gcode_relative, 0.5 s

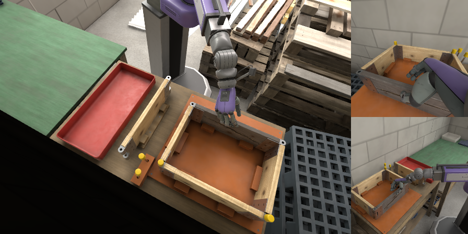R 649 -330 139, 55 22 -81, 39 -92 0, 39, tips 15 20 122, 21 74 123, 4 75 123, -13 75 120, -27 76 107. Base. Camera 716 -732 745, -33 33 -88, 65 76 3

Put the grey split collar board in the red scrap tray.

G91 G1 X0.1 Y-0.3 Z-30.5 A0.0 B0.3 C0.3 S39.4
